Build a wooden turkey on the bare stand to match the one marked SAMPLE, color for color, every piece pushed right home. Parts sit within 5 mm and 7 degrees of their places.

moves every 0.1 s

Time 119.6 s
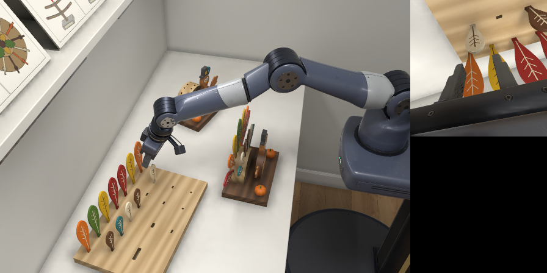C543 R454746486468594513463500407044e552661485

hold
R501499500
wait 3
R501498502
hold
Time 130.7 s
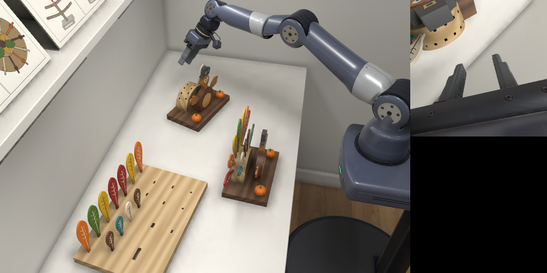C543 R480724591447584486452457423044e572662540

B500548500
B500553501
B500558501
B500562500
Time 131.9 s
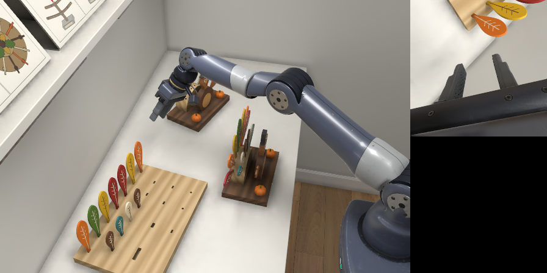C543 R461724509447584486453457423044e552662459

B500565500
B501563500
B501560501
B500555501
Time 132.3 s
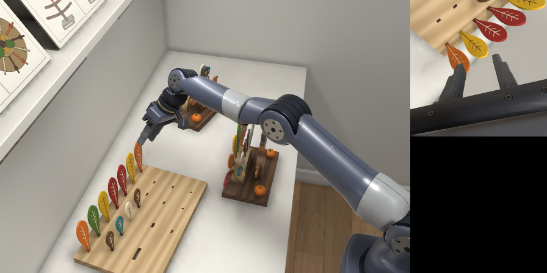C543 R454725482447584486453457423044e545662432

B500548500
B500542500
B500536500
B500530500
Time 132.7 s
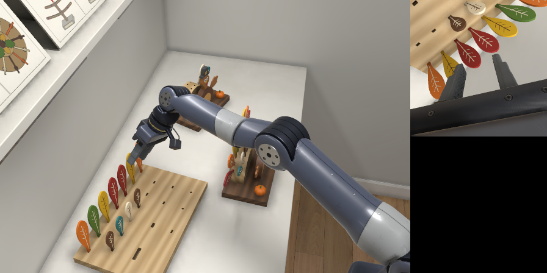C543 R450724463447584486453457423044e541662414

B500523500
B500515500
B500508500
hold
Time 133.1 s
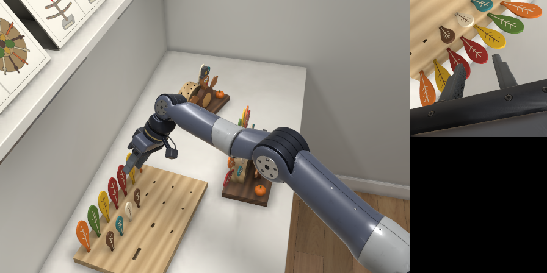C543 R448724456447584486453457423044e540662407

hold
hold
hold
R500500498
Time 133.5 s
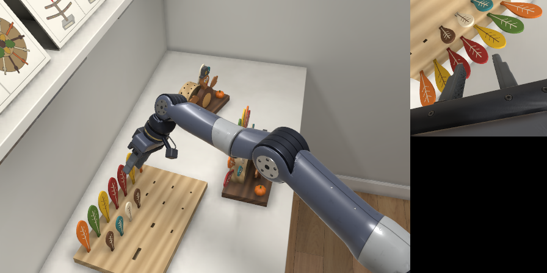C543 R448724456447584486453457423044e540662407

R498503492502499500500
R494507485504499499500
R488512474507498498500
R484517467511496497500
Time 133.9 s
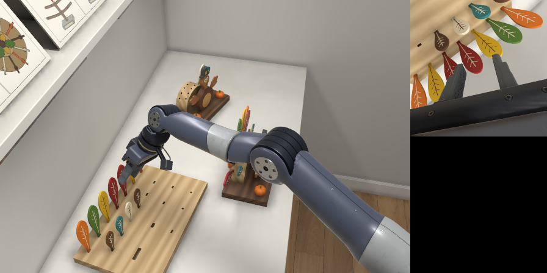C543 R444729449449586491454464419044e538658403

R481520461514495495500
R481521461515494495500
R482522461516494495500
R483521462515495496500
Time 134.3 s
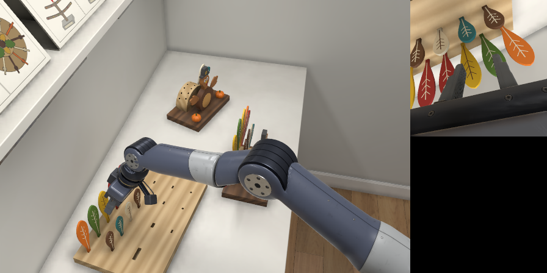C543 R436738434456590505459485410044e530655390

R485519467512496497500
R488517474509497497500
R491512482506498498500
R495507490
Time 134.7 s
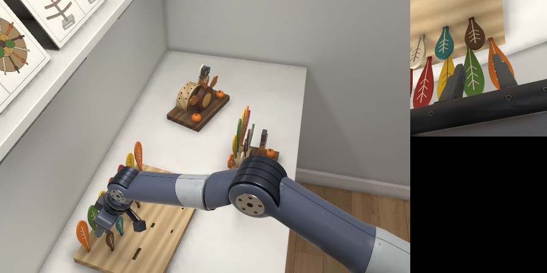C543 R430745422459590516463500407044e525658382

R499504496
R501501499500500500500
hold
hold
R502502500
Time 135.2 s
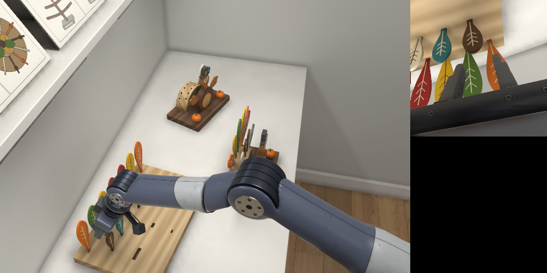C543 R430746422459590516463500407044e524659381

R503507500
R504510500
R503511500500500501500
R502511500
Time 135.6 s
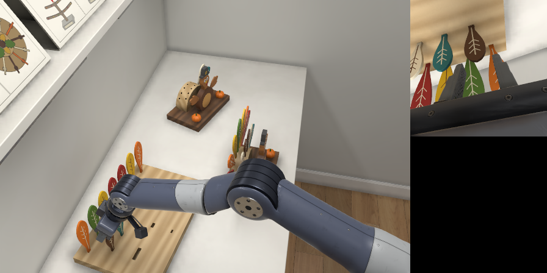C543 R430750422459590516463500407044e524660381

R502512500
R501510500
R501506500
R501502500
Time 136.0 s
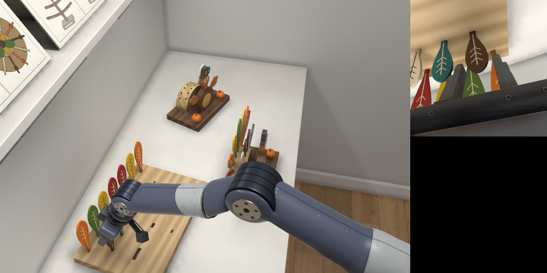C543 R431755422459590516463500407044e523662382

hold
R501500500500500500478
hold
R501499499
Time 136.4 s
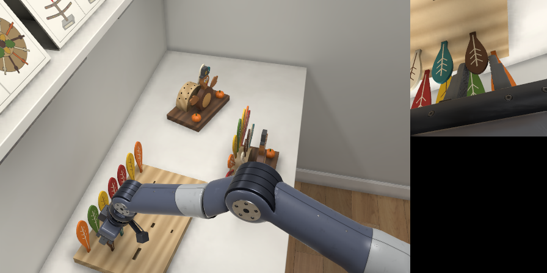C543 R431755422459590516463500407033e523662382

hold
hold
hold
R501490500
R500480500501501500500
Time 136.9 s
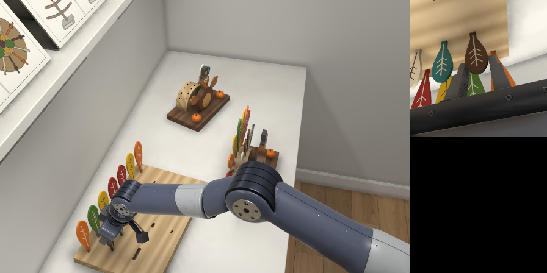C543 R431754421459590516463500407033e524661381

R500471500
R501467500
R502459502499501500500
R504453504498502500500
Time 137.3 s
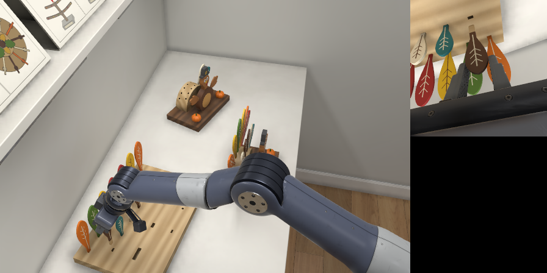C543 R431740422459590517462500408033e526654380

R506450509497502501500
R508451514497503501500
R512453520497503501500
R515456525498503501500
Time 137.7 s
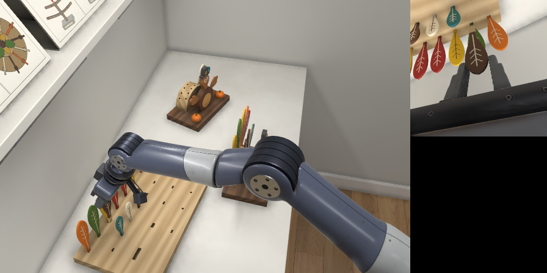C543 R433721426459590515459496409033e532644382

R517461531498503501500
R519466533497503501500
R518474532498502501500
R516481528499502501500
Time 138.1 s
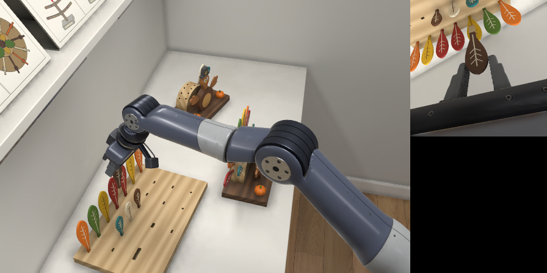C543 R442704441458590514455492411033e537641388

R512488521
R508493513
R504497505
hold
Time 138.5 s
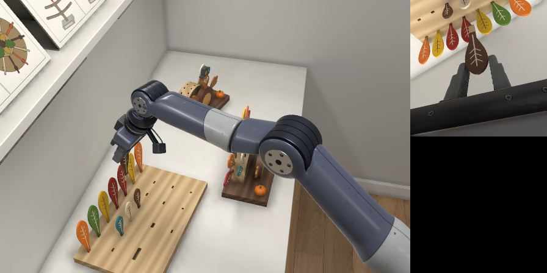C543 R445701447457589514454491412033e539641391

hold
hold
R501499500499500500500 B500496500
B500489500
B500480500
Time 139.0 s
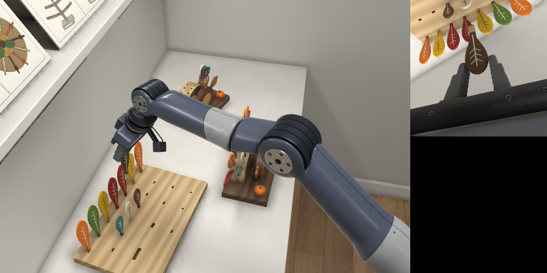C543 R445701448458590513454491412033e540641393

B500471500
B500464500
B500457500
B499451500
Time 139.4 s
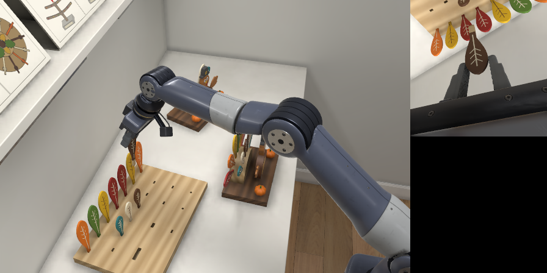C543 R449701464458590513454491412033e543641408

B499446500
B500440500
B500435500
B500432500
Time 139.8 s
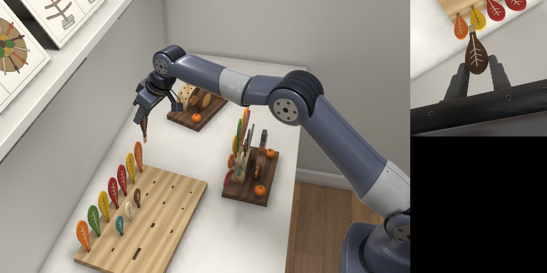C543 R455701488458590513454491412033e549641433

R502499500 B499430500
B499429500
B499430500
B500429500
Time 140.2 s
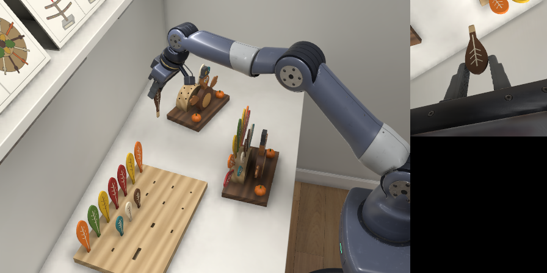C543 R462701518457590513454491412033e556641462

B500430500
B500433500
B499438500
B499442500
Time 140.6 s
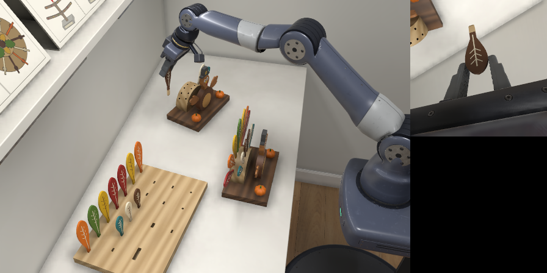C543 R469701547457590513454491412033e563641490

B500448500
B500455500
B500461500
B500468500
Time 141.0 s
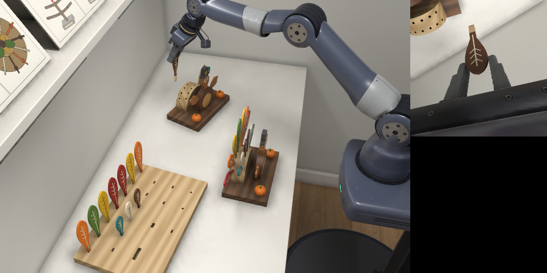C543 R473701566457590513454491412033e568641510

B500475500
B500484500
B500492500
hold
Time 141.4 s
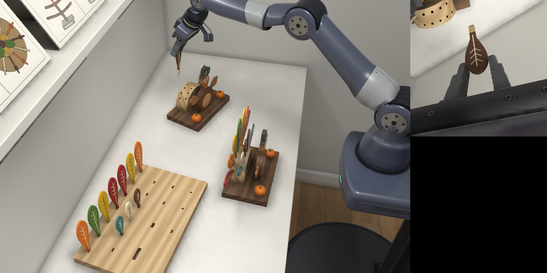C543 R475701574457590513454491412033e569641518

hold
hold
hold
R505505507
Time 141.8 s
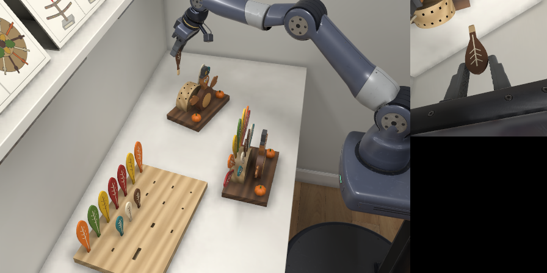C543 R475701574457590513454491412033e569641518

R510513514499501501500
R516523524497503501500
R520529531497504501500
R522534537497505502500
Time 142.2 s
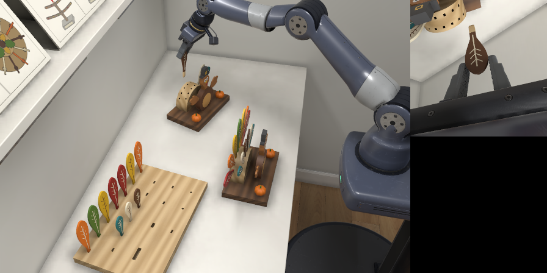C543 R481710583457589512451488414033e571644524

R521533535497505502500
R519530531497505501500
R516526526498504501500
R511519517499502501500
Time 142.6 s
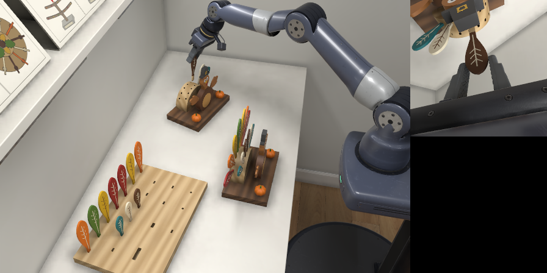C543 R489724597456589511445483418033e574652532

R507512509499501501500
R503505503
hold
hold
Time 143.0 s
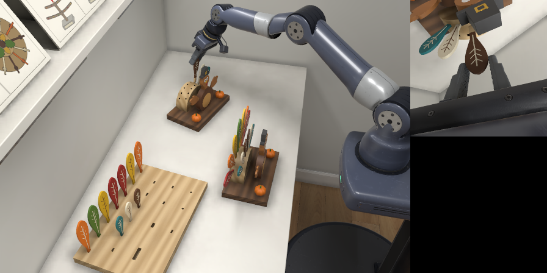C543 R491727600455589510445481419033e574655534

hold
R502502499501500500500
R502505499
R501506499
R500507498
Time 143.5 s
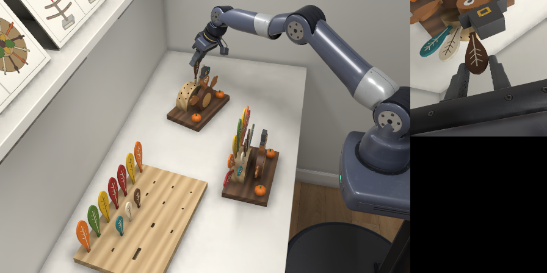C543 R491729600455589511445482419033e574655534

R500507498
R500507498
hold
hold
